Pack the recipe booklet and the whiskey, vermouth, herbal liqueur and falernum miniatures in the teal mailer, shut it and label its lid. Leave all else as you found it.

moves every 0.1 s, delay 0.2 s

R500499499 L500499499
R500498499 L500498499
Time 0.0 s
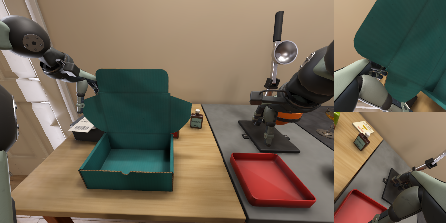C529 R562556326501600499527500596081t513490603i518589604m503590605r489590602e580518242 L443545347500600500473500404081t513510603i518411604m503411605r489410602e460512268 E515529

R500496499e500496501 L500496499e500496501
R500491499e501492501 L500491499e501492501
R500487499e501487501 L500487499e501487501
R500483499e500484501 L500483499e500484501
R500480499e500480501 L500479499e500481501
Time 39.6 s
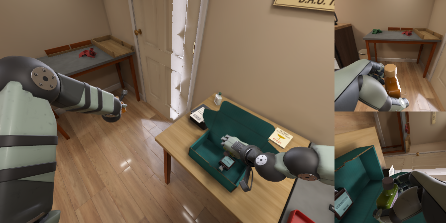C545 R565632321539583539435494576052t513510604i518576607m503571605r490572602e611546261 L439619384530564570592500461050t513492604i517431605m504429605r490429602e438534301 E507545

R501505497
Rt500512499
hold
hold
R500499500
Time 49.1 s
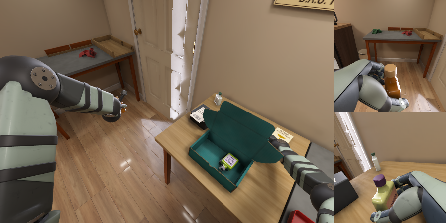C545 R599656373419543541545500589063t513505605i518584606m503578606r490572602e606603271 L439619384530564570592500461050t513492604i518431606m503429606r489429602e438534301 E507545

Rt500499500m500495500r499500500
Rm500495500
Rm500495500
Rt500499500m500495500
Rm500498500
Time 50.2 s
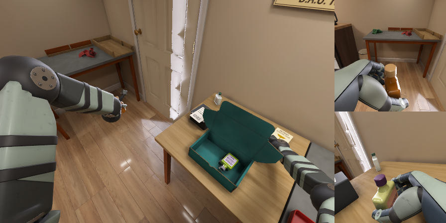C545 R599656373419543541545500589054t513510604i518580607m503572605r489573602e606603271 L439619384530564570592500461050t513492604i518431606m503429606r489429602e438534301 E507545

Rt499511499
hold
Rr500498500
R499492498
R499479498
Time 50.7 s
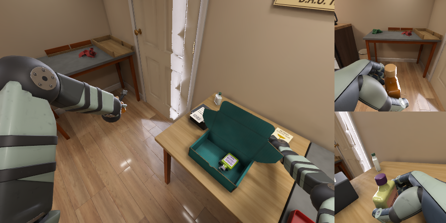C545 R600656373419543541545500589051t514510605i517575607m503571605r490572602e606603271 L439619384530564570592500461050t513492604i518431606m503429606r489429602e438534301 E507545

R499465499501499498500
R498457498501497495500e516472492
R494451495502494488500e517466490
R488445492503491481500e517460487
R484443489503490476500
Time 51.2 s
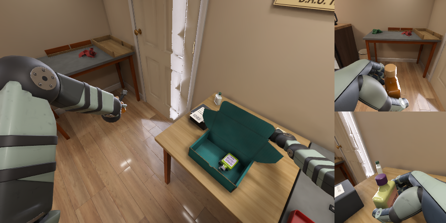C545 R599642373420546539543497590051t513510605i517575607m503571605r489571602e612595268 L439619384530564570592500461050t513492604i518431606m503429606r489429602e438534300 E507545

R482442487503490474500
R480442485503490473500
R478442485503489473500
R477443484502489474500t498512499m501490499
R475445483502490474500 Lt500485499i499508499m501505499
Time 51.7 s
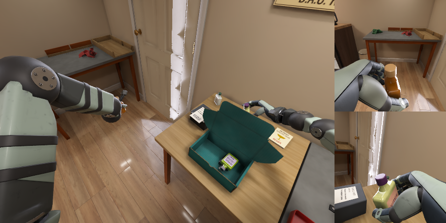C545 R591612366444578529518477596051t513510605i517575607m503571605r489571602e619569258 L439619384530564570592500461050t513492604i518431606m503429606r489429602e438534301 E507545

R471447481502490473500
R468450479501490472500e489466503
R464455477500489473500
R459462474500489475500
R455472471500490477500
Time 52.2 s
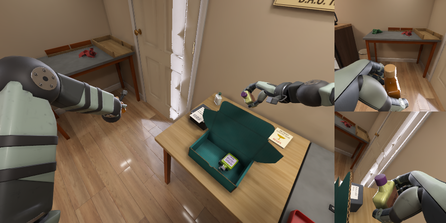C545 R577587357482595524487473595051t513509605i517575607m503571606r489571602e616552257 L439619384530564570592500461050t512492604i517432606m504429606r489429602e438534301 E507545

R452486468499491480500
R453503468499491483500
R457519470499491486500
R465534474498491488500e489498515
R475545479498491490500
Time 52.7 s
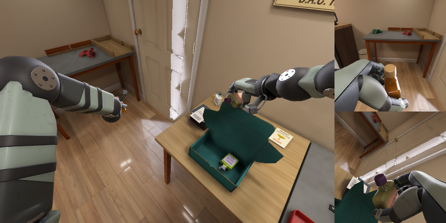C545 R556583342511597524463482591051t513509605i517575607m503571606r489571602e607538260 L439619384530564570592500461050t512492604i517432606m504429606r489429602e438534301 E507545

R485552484498490493500
R492555488499491495500
R498557491499492496500
R501557494499492497500
R503555496499491496500e509534511
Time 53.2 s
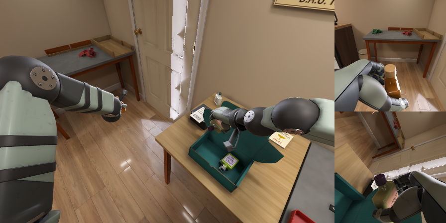C545 R548610334520595524447490584051t513509605i517575607m503571606r489571602e607545267 L439619384530564570592500461050t512492604i517432606m504429606r489429602e438534301 E507545

R504554498500491494500
R506548500501491492500
R507539503502491490500
R505525503502493491500 Lt502485499
R502511501
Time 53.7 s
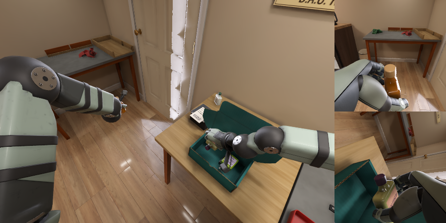C545 R550634334526593527435497576051t513509605i517575607m503571606r489571602e609558271 L439619384530564570592500461050t512492604i517432606m504429606r489429602e438534301 E507545

hold
R500498499
hold
hold
hold
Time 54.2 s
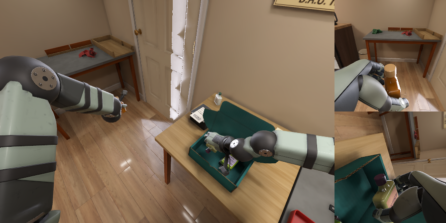C545 R552639335530591529431500573051t513509605i517575607m503571606r489571602e609561273 L439619384530564570592500461050t513492604i517431606m504429606r489429602e438534301 E507545

R500499500
hold
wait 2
R502511500
R503523501
R505533503e500524506
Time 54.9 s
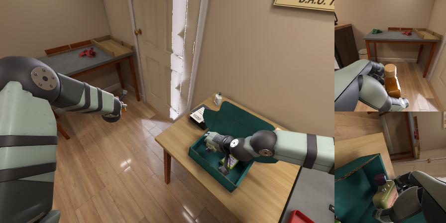C545 R552639335530591529431500572051t513509605i517575607m503571606r489571602e609562273 L439619384530564570592500461050t513492604i517431606m504429606r489429602e438534301 E507545

R505536504e499526507
R505534503e499524506
R503528502
R501521500
R500514499
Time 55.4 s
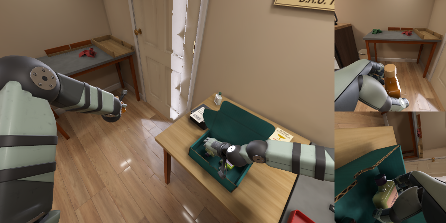C545 R554655337530591529431500573051t513509605i517575607m503571606r489571602e609571275 L439619384530564570592500461050t513492604i517431606m504429606r489429602e438534300 E507545

R500506499
hold
hold
hold
R499498499t499506499m501495499r499499500
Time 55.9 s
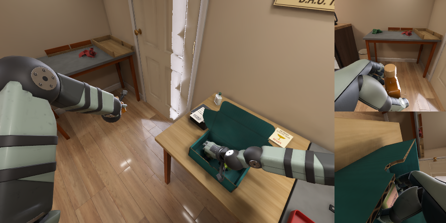C545 R555662337530591529431500573051t513509605i517575607m503571606r489571602e608575276 L439619384530564570592500461050t513492604i517431606m504429606r489429602e438534301 E507545

R499497499t499500500m500499500r500499500
R499495499t500499500i500501500m500501500r500501500
R499494499
R499490499t500499500i500502500m500501500r500502500
R499485498i500502500m500501500r500502500
R499477497t500495500i500504500m500505500r500506500 Lt500485499i501508500m499505499
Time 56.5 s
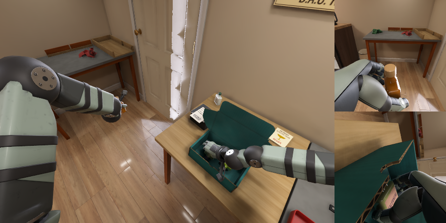C545 R555661337530591529431500573054t513507605i517576607m503572606r489572602e608574276 L439619384530564570592500461050t513492604i517431606m504429606r489429602e438534301 E507545

R497468496t500489500i500507499m500511500r500510500
R495458494t500486499i500508498m500513499r500510500e501477495
R494451492t500486498i500507498m500513499r500509500e500474494
R498447491i500505498r500507500e502472489
R503445492501499499500i500503499m500504500r500506500
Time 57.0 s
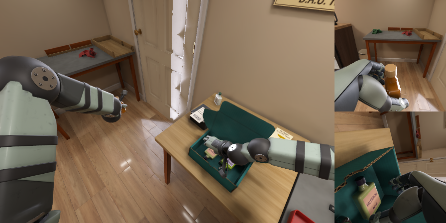C545 R553645336530591529431499573076t513496604i518585606m503584606r489583602e610563273 L439619384530564570592500461050t513492604i518431606m503429606r489429602e438534301 E507545

R509444493502499499500
R513445493502498499500
R515446493502498499500
R517446494502498499500
R519446495503498499500
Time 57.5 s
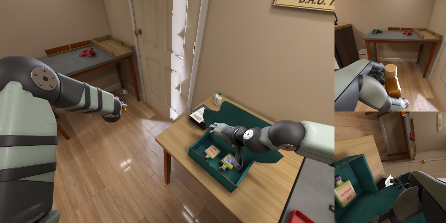C545 R556619333530590532430498571081t513489603i518588605m503590605r489590602e613552264 L439619384530564570592500461050t513492604i518431606m503429606r489429602e438534301 E507545

R522448496503498499500e508496475
R527451498
R532456500502499499500
R540466504
R547479507501499500500
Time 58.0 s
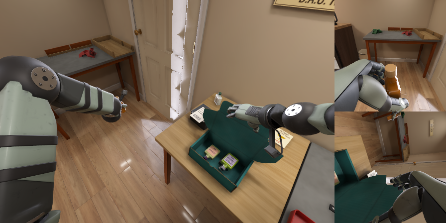C545 R569590332530588537427496569081t513489603i518589604m503590605r489590602e618547247 L439619384530564570592500461050t513492604i518431606m503429606r489429602e438534301 E507545

R551496507500500500500
R552511505499501500500
R549523499
R546530494498502500500
R541535490497503500500
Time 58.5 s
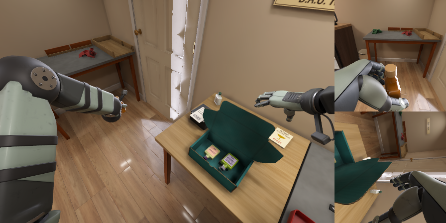C545 R591585335530588538427496568081t513489603i518589604m503590605r489590602e621553241 L439619384530564570592500461050t513492604i518431606m503429606r489429602e438534301 E507545

R538538489497503500500 Li499508499
R535538487497503501500
R532537487497503501500
R526531488
R520524491499501500500
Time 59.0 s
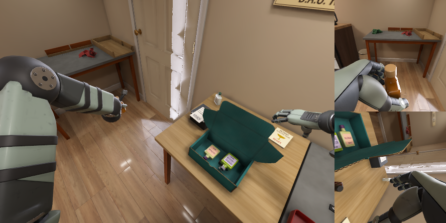C545 R612603330530590532430498571081t513489603i518589604m503590605r489590602e625565233 L439619384530564570592500461050t513492604i518432606m503429606r489429602e438534301 E507545

R511514494499501500500
hold
hold
R499498499
hold
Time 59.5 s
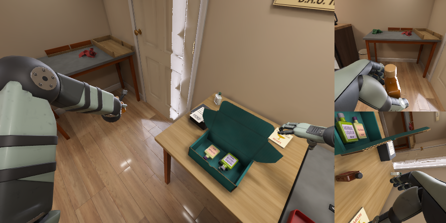C545 R622615327530591529431500573081t513489603i518589604m503590605r489590602e626571230 L439619384530564570592500461050t513492604i517432606m503429606r489429602e438534301 E507545

hold
hold
hold
B503500500
B510500500
B522500500
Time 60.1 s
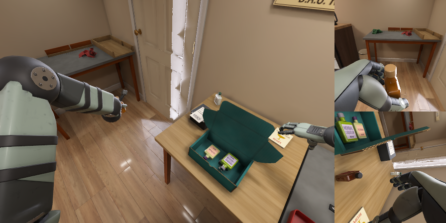C545 R622614327530591529431500573081t513489603i518589604m503590605r489590602e626571230 L439619384530564570592500461050t513492604i517432606m503429606r489429602e438534301 E507545

B533499500
B542499500
B548499501
B551499501
B551499501
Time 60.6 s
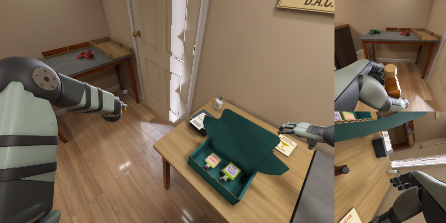C545 R622614327531591529431500573081t513489603i518589604m503590605r489590602e626570228 L439619385530564570592500461050t513492604i517432606m503429606r489429602e438534299 E507545

B548499500
B541499500
B532499500
B522500500
B511500500
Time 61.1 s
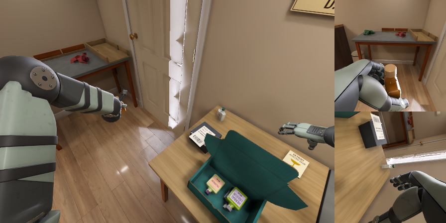C545 R622615326530591529431500573081t513489603i518589604m503590605r489590602e626571228 L439619383530565570592500461050t513492604i517432606m503429606r489429602e437534299 E507545

hold
hold
hold
hold
hold
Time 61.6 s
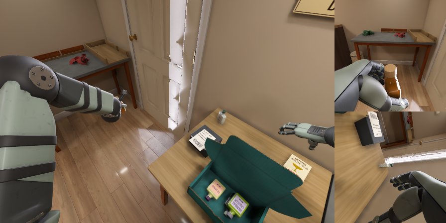C545 R622614327531591529431499573081t513489603i518589604m503590605r489590602e626571230 L439618384530564571592500461050t513492604i517432606m503429606r489429602e438534302 E507545

hold
hold
hold
L499499498
hold
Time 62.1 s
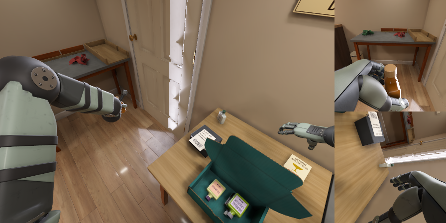C545 R622614326531591529431500573081t513489603i518589604m503590605r489590602e626571230 L439619384530564570592500461050t513492604i517432606m503429606r489429602e438534301 E507545

hold
hold
hold
hold
hold
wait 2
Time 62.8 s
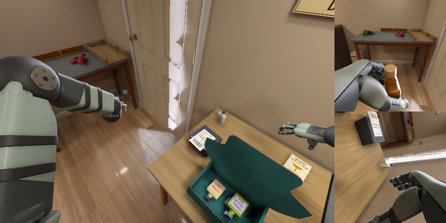C545 R622614327531591529431500573081t513489603i518589604m503590605r489590602e626571230 L439619384530564570592500461050t513492604i517432606m503429605r489429602e438534301 E507545

hold
hold
R499499499
hold
Lm501505498
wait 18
Lt502485499m500505500
hold
hold
hold
hold
hold
hold
hold
hold
hold
hold
hold
hold
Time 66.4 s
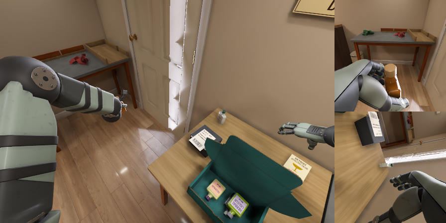C545 R622614327531591529431500573081t513489603i518589604m503590605r489590602e626571230 L439619384530564570592500461050t514492604i517431606m504429605r489429602e438534301 E507545

R506506497499501506500 L502492491500505506500
R515514495498502512500 L505484482500510512500t500485498
R526522492497503516500 L510475473500514517500
R533526491497503518500 L513469466498516519500
R538528491494503517500 L515466462497518521500
R540527491492502513500 L515465460496520521500
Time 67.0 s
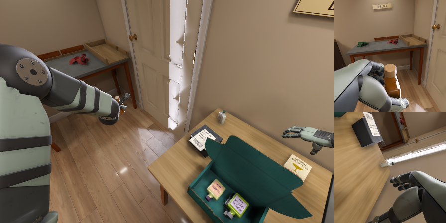C545 R629621325515596525435490575081t513489603i518589604m503590605r489590602e626572230 L442612376528570566584516448050t513492604i517431606m504429606r489429602e440528296 E507545

R538524492490501507500 L515465460494521520500
R534522492489501502500 L515467462494520518500
R522516494492501500500 L512475470495517514500
R512511496495501500500 L509485479496512509500
R506508497497501501500 L507489484497510506500
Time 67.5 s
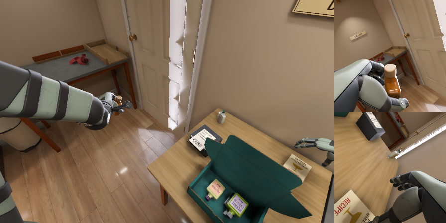C545 R648636320500600508439493579081t513489603i518589604m503590605r489590602e623568248 L451594355520584550548536420050t513492604i517431606m504429606r489429602e439508270 E507545

R504508498497501501500 L507490485497509506500
R504508498497501501500 L507492486497509506500e461505492
R503505498 L510490482496512507500e427520499
R500501499 L514486475495519510500e414534501
L517484469494524512500e430537498
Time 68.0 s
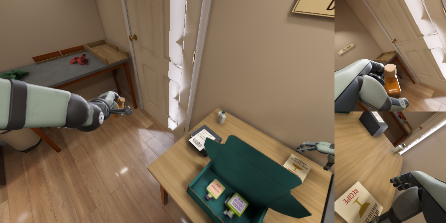C545 R651640319498600503440496580081t513489603i518589604m503590605r489590602e621570254 L455590348518589543531536412050t513492604i517431606m504429606r489429602e431507263 E507545

L521487467494527512500e451532499
L526494468494529511500e466528503
L529501471495530510500e474528511
L528508475495531508500e479530519
L527514478496531507500e484531525
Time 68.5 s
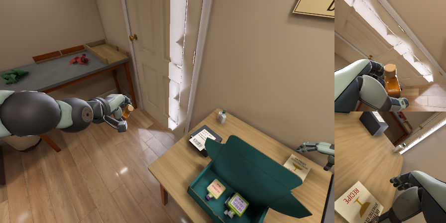C545 R652640320498600503440496580081t513489603i518589604m503590605r489590602e622571255 L466585333515595526483529406050t513492604i517431606m504429606r489429602e400523263 E507545

R498499499 L528521480497531505500e491529528
L530529482497532504500e498524528
L532533484499532502500
L534536485500532501500
L535536485502531500500
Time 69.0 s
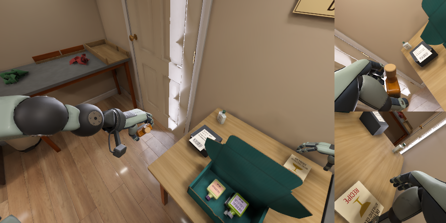C545 R652641319498600503440496580081t513489603i518589604m503590605r489590602e622571254 L483597321515598511428519433050t513492604i517431606m504429606r489429602e394539277 E507545

L536536484504531500500
L536535482506531499500
L538533481509531498500
L539531479511530497500
L540529477514528496500
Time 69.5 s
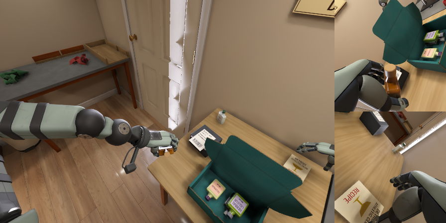C545 R652641319498600503440496580081t513489603i518589604m503590605r489590602e621571254 L500614314520598509405521477050t513492604i517431606m504429606r489429602e401545290 E507545

L541527476516527496500
L541524475518526496500
L541521475521524496500
L540520474523522496500
L539519475523521496500t499485499r501502500
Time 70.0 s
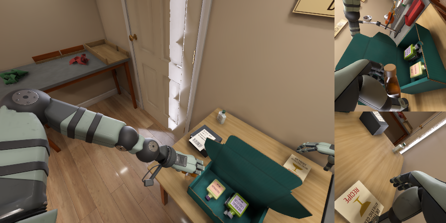C545 R652641319498600503440496580081t513489603i518589604m503590605r489590602e621571254 L523628302533592523408525530050t513492604i517431606m504429606r489429602e421554307 E507545

L537518478522520498500
L532516484521519501500
L523514490517516504500
L514510495512512504500
L506505498
